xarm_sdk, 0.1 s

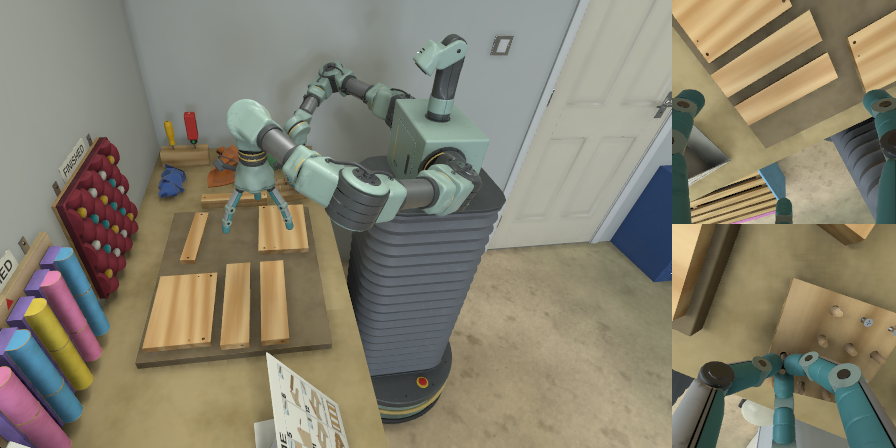R 381 -327 60, 0 0 -100, 0 -100 0, 2, tips 0 -11 146, 7 4 145, -7 4 145. L 517 198 325, 0 0 -100, 0 -100 0, 142, tips 0 82 147, 71 -41 147, -71 -41 147. Base. Camera 484 946 900, -16 -76 -63, -99 16 6
right.set_servo_cartesian([381.1, -326.7, 60.3, -179.8, -0.1, -0.1])
right.set_gripper_position(15)
right.move_thumb(0.0, -10.6, 145.6)
right.move_index(7.5, 4.4, 145.3)
right.move_middle(-7.3, 4.3, 145.4)
left.set_servo_cartesian([516.9, 197.9, 325.2, -179.9, 0.1, 0.0])
left.set_gripper_position(850)
left.move_thumb(0.0, 82.0, 146.6)
left.move_index(71.1, -41.0, 146.5)
left.move_middle(-71.1, -41.0, 146.5)
base.move(0.0, 0.0, 0.0)

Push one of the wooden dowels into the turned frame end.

right.set_servo_cartesian([380.8, -325.9, 70.9, -179.8, 0.0, -0.2])
right.set_gripper_position(0)
right.move_thumb(0.0, -1.0, 140.8)
right.move_index(-5.3, -2.6, 136.8)
right.move_middle(5.5, -2.7, 136.8)
left.set_servo_cartesian([516.9, 198.2, 325.1, -179.9, 0.1, 0.0])
base.move(0.1, -0.1, 0.0)
